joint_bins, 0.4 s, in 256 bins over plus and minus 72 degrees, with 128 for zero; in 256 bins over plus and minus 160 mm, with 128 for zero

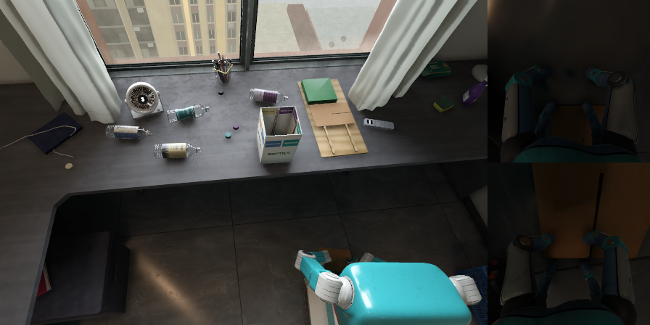R joints 35 13 -50 59 19 -52 98, 333 -122 15, 0 9 -100, 66 -75 -7, 58, tips 0 -36 123, 36 0 123, 0 36 123, -36 0 123. L joints 56 16 -90 53 -140 45 117, 349 121 12, 0 1 -100, 75 66 1, 70, tips 0 42 123, 42 0 123, 0 -42 123, -42 0 123. Torso joints 13. Base. Camera 17 676 1930, 50 -3 -87, 0 -100 4

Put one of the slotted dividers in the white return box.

128 127 128 127 127 128 128 116 128 128 128 128 128 128 128 128 128 128 128 128 128 128 128 128 128 128 128 142 128 128 128 128 128 128 128 128 128 128 128 128 128 128 128 128
